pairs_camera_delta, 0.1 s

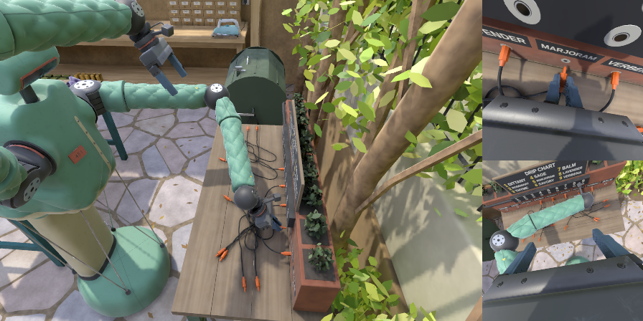R -195 -244 823, 51 66 56, -8 68 -73, 110. L 146 259 1050, 62 61 50, -8 68 -73, 12. Base. Camera 1761, -1 -73 -68

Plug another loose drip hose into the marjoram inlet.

R: position x=+0 y=+0 z=+0 | L: position x=+13 y=+1 z=+0 rotation rx=+0.0 ry=-0.1 rz=+0.0 grip=-12 | base forward=+0 left=+0 turn_left=+0.0
